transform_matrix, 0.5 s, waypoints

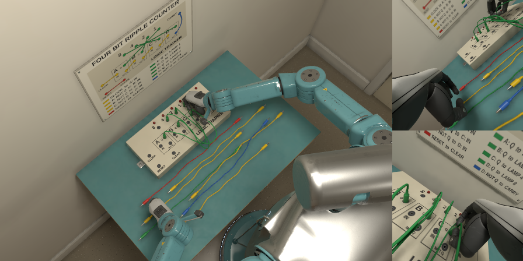R 610 -63 69, 2 17 -98, 100 -1 2, 0, tips 18 35 106, 18 58 108, 7 43 71. L 392 274 91, 0 0 -100, -100 -2 0, 4, tips 18 -33 107, 18 -61 108, 6 -43 74. Base. Camera 151 345 1387, 27 -26 -93, -69 -73 0
right matrix: 0.004 1.000 0.022 0.610 0.985 -0.008 0.175 -0.063 0.175 0.021 -0.984 0.069; gripper: 0.000; thumb: 0.018 0.035 0.106; index: 0.018 0.058 0.108; middle: 0.007 0.043 0.071
left matrix: 0.022 -1.000 0.001 0.392 -1.000 -0.022 -0.004 0.274 0.004 -0.001 -1.000 0.091; gripper: 0.004; thumb: 0.018 -0.033 0.107; index: 0.018 -0.061 0.108; middle: 0.006 -0.043 0.074
base: 0.000 0.000 0.000

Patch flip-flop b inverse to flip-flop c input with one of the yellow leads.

right matrix: 0.005 1.000 0.020 0.584 0.990 -0.007 0.140 -0.092 0.141 0.019 -0.990 0.121; gripper: 0.005; thumb: 0.018 0.033 0.107; index: 0.018 0.061 0.108; middle: 0.007 0.043 0.074
left matrix: 0.021 -1.000 0.001 0.392 -1.000 -0.021 -0.004 0.275 0.004 -0.001 -1.000 0.091; thumb: 0.018 -0.033 0.106
